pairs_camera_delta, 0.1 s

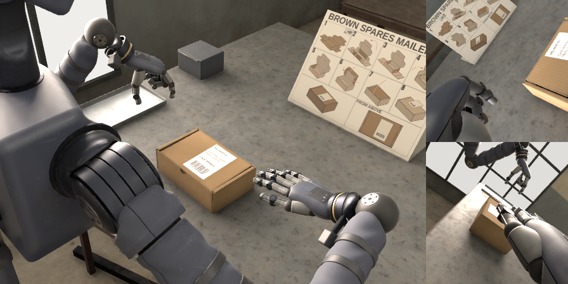R 153 161 1024, -31 55 77, -61 -74 28, 30, tips 55 104 74, 27 143 97, 4 153 102, -18 145 97, -40 123 85. L -153 -119 1281, 6 78 63, -97 20 -16, 49, tips 15 -3 124, 15 -91 125, 7 -43 74, -10 -40 66, -21 -39 59. Base. Camera 1565, 1 -79 -61

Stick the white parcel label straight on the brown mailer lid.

done
